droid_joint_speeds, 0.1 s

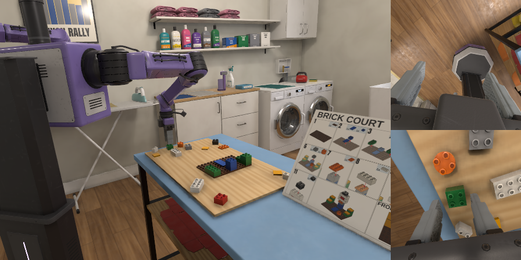R joints 90 46 62 95 66 73 87, 501 -225 59, 0 0 -100, -83 -56 0, 46. L joints 153 49 37 102 -23 -102 65, 479 292 387, 0 0 -100, 0 -100 0, 94. Torso joints 815. Camera -641 -679 444, 93 25 -27, 24 -97 -6

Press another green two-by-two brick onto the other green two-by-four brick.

[-0.15, -0.07, -0.01, -0.15, 0.00, -0.15, 0.01, 0.52, -0.01, 0.00, 0.00, -0.01, 0.00, 0.00, 0.00, 0.00, 0.000]
